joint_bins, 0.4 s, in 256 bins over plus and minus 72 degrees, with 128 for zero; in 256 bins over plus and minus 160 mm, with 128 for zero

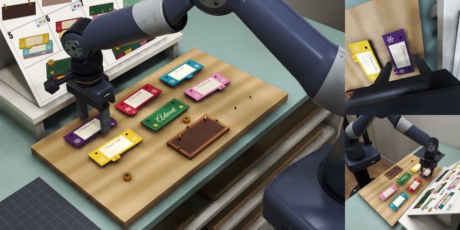R joints -34 61 56 0 63 110, 552 334 50, 1 0 -100, 97 24 1, 64. Torso joints 539. Camera -330 701 843, 64 -43 -64, -57 -82 -2

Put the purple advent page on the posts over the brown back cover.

128 129 128 128 128 128 148 128
